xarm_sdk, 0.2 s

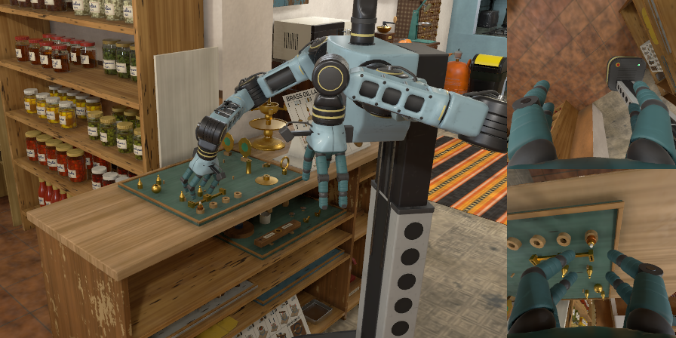R 477 -147 87, 18 -29 -94, 84 54 -1, 43, tips 19 -30 131, 19 30 131, -19 29 131, -19 -30 131. L 264 431 334, 0 0 -100, 0 -100 0, 112, tips 19 66 131, 19 -66 131, -19 -66 131, -19 66 131. Base. Camera 552 1350 751, -15 -92 -37, -99 16 1
right.set_servo_cartesian([476.8, -147.1, 86.9, -179.6, 20.0, 123.0])
right.set_gripper_position(330)
right.move_thumb(18.8, -30.0, 130.5)
right.move_index(18.6, 29.6, 130.7)
right.move_middle(-18.6, 29.4, 131.0)
right.move_ring(-18.6, -29.5, 130.9)
left.set_servo_cartesian([263.6, 430.6, 334.4, 180.0, 0.1, 0.0])
left.set_gripper_position(850)
left.move_thumb(18.6, 66.1, 131.0)
left.move_index(18.6, -66.1, 131.0)
left.move_middle(-18.6, -66.1, 131.0)
left.move_ring(-18.6, 66.1, 131.0)
base.move(0.0, 0.0, 0.0)

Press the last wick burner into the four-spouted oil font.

right.set_servo_cartesian([479.0, -146.6, 80.6, -179.9, 20.8, 123.2])
right.set_gripper_position(334)
right.move_thumb(18.8, -30.9, 130.4)
right.move_index(18.6, 29.5, 130.8)
right.move_middle(-18.6, 28.8, 131.0)
right.move_ring(-18.6, -28.9, 130.8)
left.set_servo_cartesian([263.6, 429.9, 334.7, 180.0, 0.1, 0.0])
base.move(0.0, -0.1, 0.0)
